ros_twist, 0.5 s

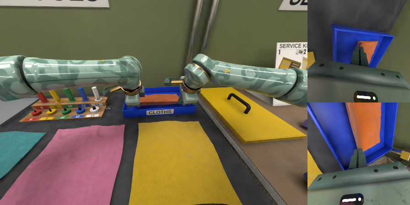R 684 -179 34, 49 -1 -87, 87 0 49, 2. L 690 36 37, 50 -1 -87, 87 0 50, 2. Base. Head -6 36. Camera 292 -9 316, 81 -8 -58, -10 -100 0

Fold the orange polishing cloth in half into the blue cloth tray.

right_twist: {linear: {x: -0.018, y: 0.001, z: -0.016}, angular: {x: 0.00, y: 0.00, z: 0.00}}
right_gripper: {position: 0.000}
left_twist: {linear: {x: -0.017, y: -0.002, z: -0.017}, angular: {x: 0.00, y: 0.02, z: 0.00}}
left_gripper: {position: 0.000}
cmd_vel: {linear: {x: 0.000, y: 0.000}, angular: {z: 0.000}}
head: {pan: 0.00, tilt: 0.00}
